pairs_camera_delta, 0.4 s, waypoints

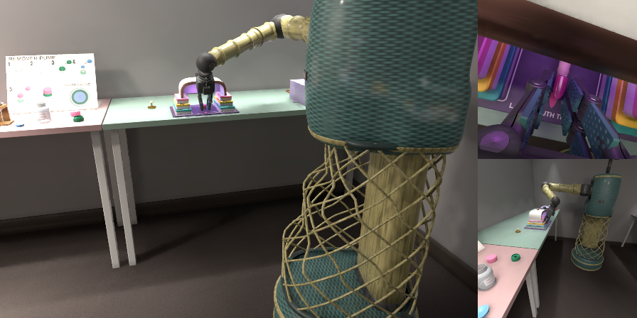R -162 -263 1769, -8 68 73, 97 -11 21, 22. Base. Camera 1233, -1 -93 -36

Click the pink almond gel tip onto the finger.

position x=+1 y=-2 z=-6 rotation rx=+0.4 ry=+0.0 rz=+0.3 grip=+3 | base forward=+0 left=+0 turn_left=+0.0
